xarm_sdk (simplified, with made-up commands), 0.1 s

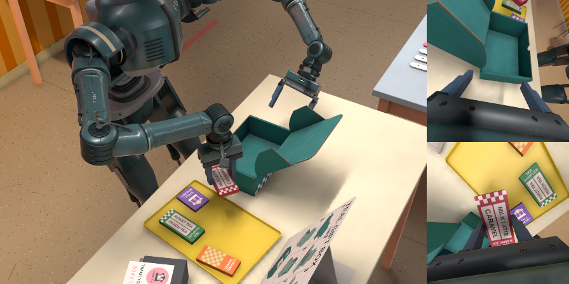R 432 -197 123, 1 0 -100, -59 -81 -1, 55. L 459 150 119, -15 -66 -73, -99 9 11, 104. Base. Camera 989 -1040 1179, -42 61 -68, 84 54 -3
right.set_servo_cartesian([432.2, -197.2, 122.8, -179.6, -0.3, -36.3])
right.set_gripper_position(425)
left.set_servo_cartesian([459.3, 150.3, 119.1, 171.2, -42.1, -89.4])
left.set_gripper_position(802)
base.move(0.0, 0.0, 0.0)

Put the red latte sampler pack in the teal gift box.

right.set_servo_cartesian([414.2, -168.0, 122.8, -179.5, 0.2, -45.8])
right.set_gripper_position(403)
left.set_servo_cartesian([459.4, 150.3, 119.0, 171.2, -42.1, -89.4])
